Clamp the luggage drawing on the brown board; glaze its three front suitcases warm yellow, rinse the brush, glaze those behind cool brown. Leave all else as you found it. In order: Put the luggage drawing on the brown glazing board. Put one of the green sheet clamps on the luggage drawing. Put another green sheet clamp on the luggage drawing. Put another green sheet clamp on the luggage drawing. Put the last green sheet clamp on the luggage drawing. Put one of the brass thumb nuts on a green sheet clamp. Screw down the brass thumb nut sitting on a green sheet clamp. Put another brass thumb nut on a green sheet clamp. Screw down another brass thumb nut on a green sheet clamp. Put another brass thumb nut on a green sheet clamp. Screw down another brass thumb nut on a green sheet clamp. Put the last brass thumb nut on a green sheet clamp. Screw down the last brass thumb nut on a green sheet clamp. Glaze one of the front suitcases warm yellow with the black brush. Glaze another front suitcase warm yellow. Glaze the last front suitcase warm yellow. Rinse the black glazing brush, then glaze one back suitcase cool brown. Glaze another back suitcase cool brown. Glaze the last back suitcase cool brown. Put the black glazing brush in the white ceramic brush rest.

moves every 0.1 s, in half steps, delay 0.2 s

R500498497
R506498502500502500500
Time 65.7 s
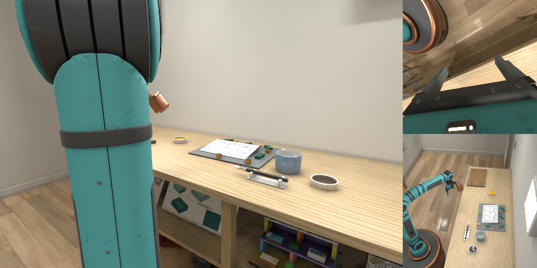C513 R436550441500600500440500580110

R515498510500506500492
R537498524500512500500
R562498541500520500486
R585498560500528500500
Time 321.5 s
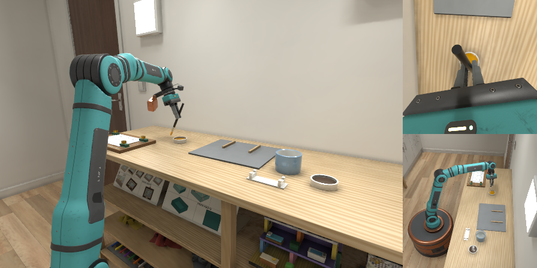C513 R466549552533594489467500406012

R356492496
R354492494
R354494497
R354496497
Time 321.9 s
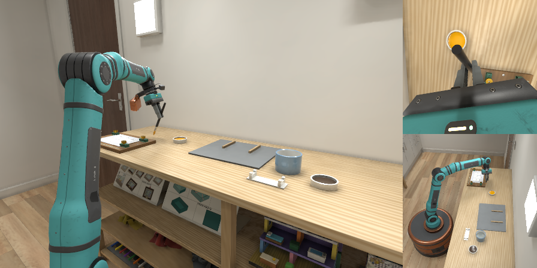C513 R442548552533594489467500406012

R354496497
R356498496
R356500496
R357504497
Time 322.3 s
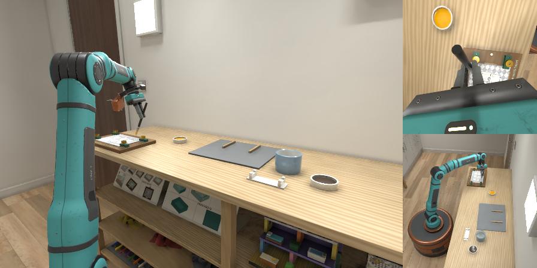C513 R418547552533594489467500406012

R364506497
R378508496
R411512496
R444516497
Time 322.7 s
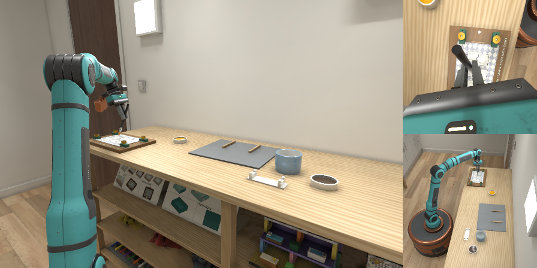C513 R397548552533594489467500406012

R474512497
hold
hold
hold
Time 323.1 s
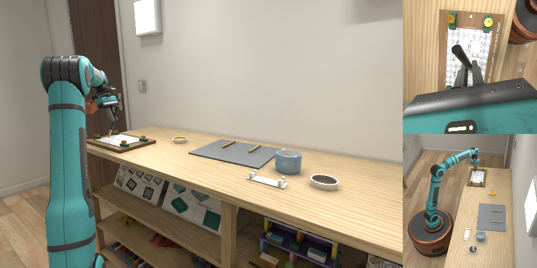C513 R385551552532594488467500406012

R500504497
R500512497
R500514497
R501510498
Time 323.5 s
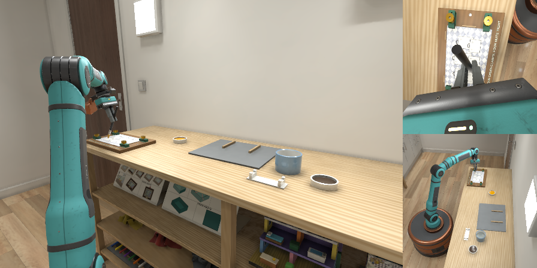C513 R385552552532594488467500406012

R505504504
R510498510
R516498518
R520496523
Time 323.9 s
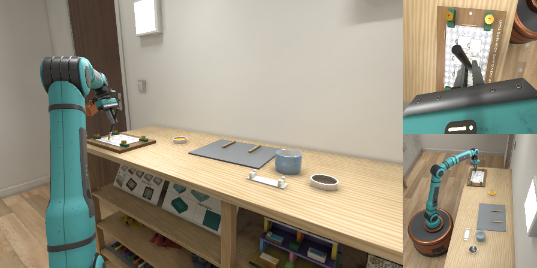C513 R385554553532594489467500406012

R523498523
R521498522
R508496516
R493496512
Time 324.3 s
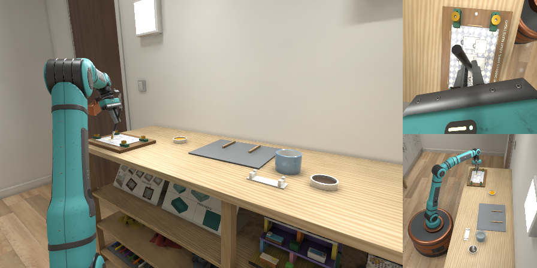C513 R389554557532594488467500406012

R480496512
R473498515
R471498520
R471498520
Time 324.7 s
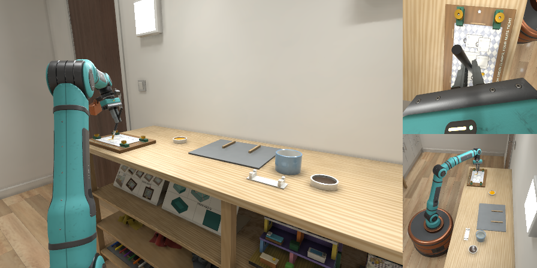C513 R387554560532594488467500406012

R475496519
R479496514
R483498502
R484498488
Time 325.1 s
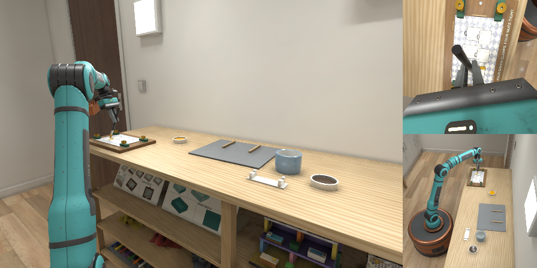C513 R383554563532594488467500406012

R481496475
R478494467
R475496470
R480498474
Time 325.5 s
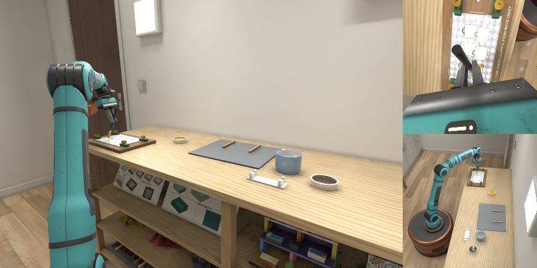C513 R380554562532594489467500406012

R495496478
R510496480
R524496476
R531498474
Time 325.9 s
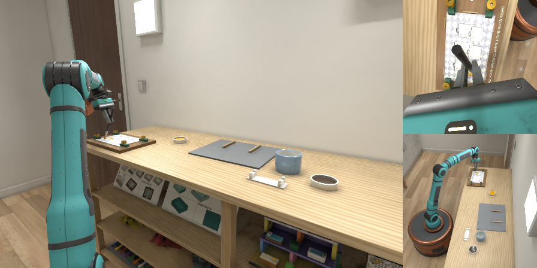C513 R378554557532594489467500406012

R529498472
R527496475
R523496490
R518496504
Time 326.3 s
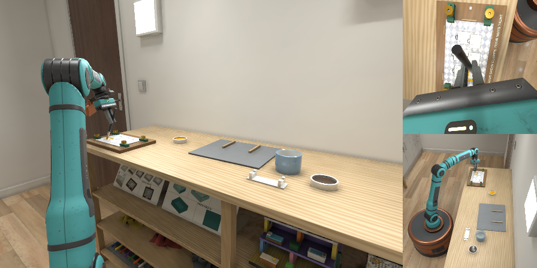C513 R382554554532594489467500406012

R504498514
R489498514
R478498515
R472496516
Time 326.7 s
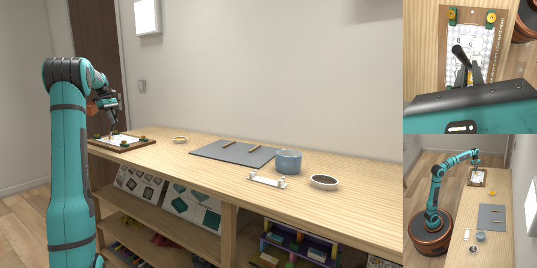C513 R385554555532594488467500406012

R472496516
R476496514
R489496517
R503498515
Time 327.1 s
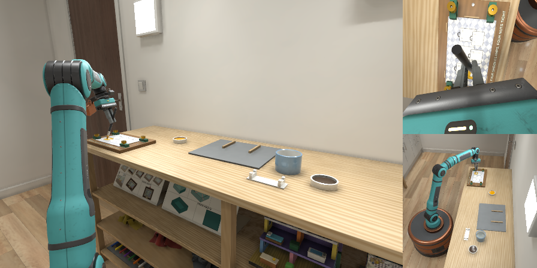C513 R380554558532594488467500406012

R515498507
R519496492
R523496480
R524496476
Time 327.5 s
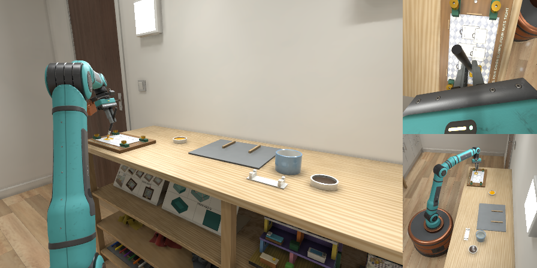C513 R381554560532594488467500406012

R524498476
R522498479
R520496490
R518496504
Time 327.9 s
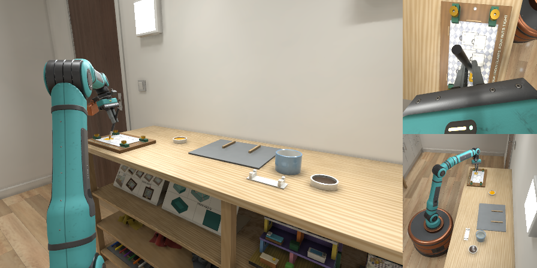C513 R385554557532594489467500406012

R504496514
R490498515
R478496515
R473496515
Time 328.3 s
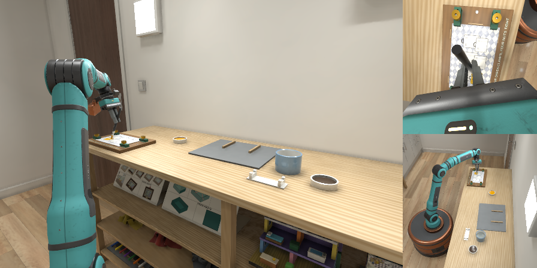C513 R387554558532594488467500406012

R475496516
R479498514
R485490509
R493484502
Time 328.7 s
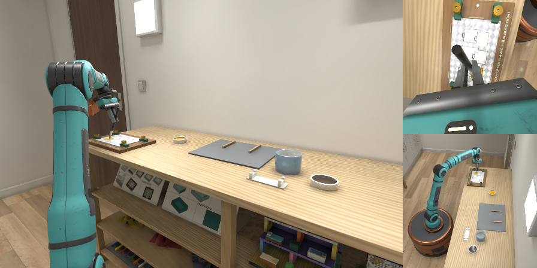C513 R382554561532594488467500406012

R497484498
R500490497
hold
hold
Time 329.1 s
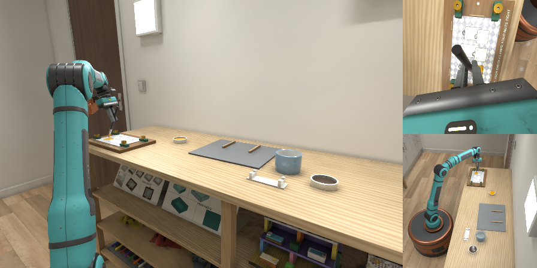C513 R382552561532594489467500406012

R500486497
R502476497
R517468495
R538468494
R571474490
